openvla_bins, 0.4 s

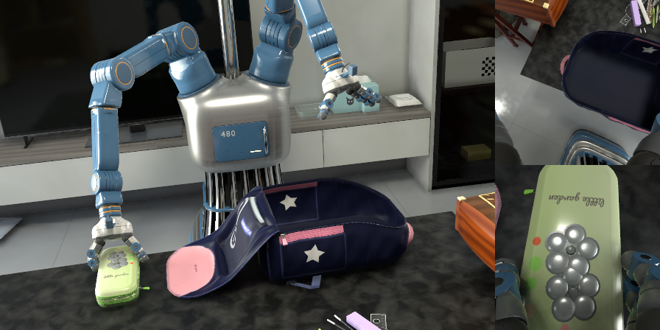R -355 257 1547, 17 96 -23, -98 15 -12, 106, tips 0 -74 114, 15 54 118, -15 54 118. L 281 -150 1570, 34 94 -9, -85 27 -45, 115, tips 0 91 100, 15 -91 103, -15 -91 103. Camera 861, -9 -91 -39

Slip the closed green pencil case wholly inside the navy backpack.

128 128 129 128 128 127 201 128 128 128 128 128 128 128 128 128 196 102 145 121 112 116 255 128 128 128 128 128 128 128 128 128
